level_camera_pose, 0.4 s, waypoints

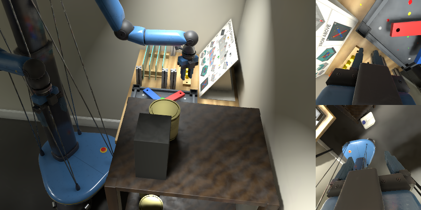R -402 853 830, 12 99 -8, -55 0 -84, 94. L 171 931 1209, 0 100 0, -91 0 -41, 31. Base. Camera 1043, 2 69 73, 100 -2 0
R399713458512599492445500416094 L543733552500600500409500459031 B500500500

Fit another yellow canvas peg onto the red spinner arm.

L548742579501600500409501459031
